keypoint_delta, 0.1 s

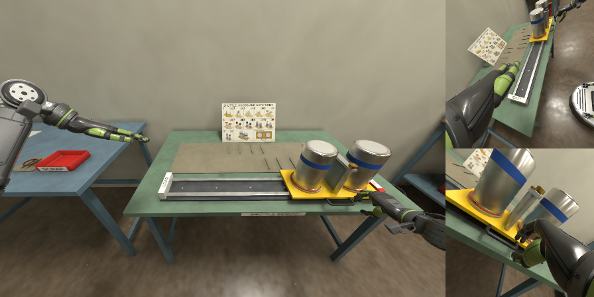R 567 538 370, 0 90 43, 0 -43 90, 28, tips 15 25 124, 24 68 125, 6 69 125, -10 40 66, -21 39 59. L -338 284 368, 15 97 -19, -77 -1 -64, 30, tips 55 -104 74, 27 -143 97, 4 -154 102, -18 -145 98, -40 -124 84. Base. Head 0 34. Camera 623, 0 57 82, 100 0 0

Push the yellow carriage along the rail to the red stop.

R500495491499497503499501495t500500500i500500500r500500500l501500500 L500500500500500500500500500t499500500i500501501m500500500l500500501 B500500500 E501500
